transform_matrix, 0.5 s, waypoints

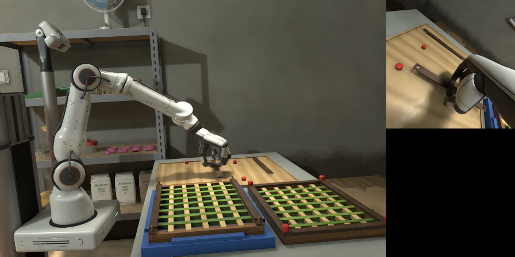R 610 259 798, 2 0 -100, 100 8 2, 4, tips 24 48 155, 25 83 157, 9 62 93, -14 58 83, -31 58 75. Base. Camera 593 -1077 1171, -6 99 -14, 100 5 -6
matrix: -0.082 0.996 0.015 0.610 0.997 0.082 0.002 0.259 0.001 0.015 -1.000 0.798; gripper: 0.004; thumb: 0.024 0.048 0.155; index: 0.025 0.083 0.157; middle: 0.009 0.062 0.093; ring: -0.014 0.058 0.083; little: -0.031 0.058 0.075
base: 0.000 0.000 0.000

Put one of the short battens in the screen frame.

matrix: 0.188 0.981 0.038 0.606 0.982 -0.188 -0.005 0.172 0.002 0.038 -0.999 0.856; gripper: 0.000; thumb: 0.025 0.056 0.152; index: 0.026 0.077 0.154; middle: 0.009 0.064 0.089; ring: -0.014 0.061 0.080; little: -0.031 0.059 0.073
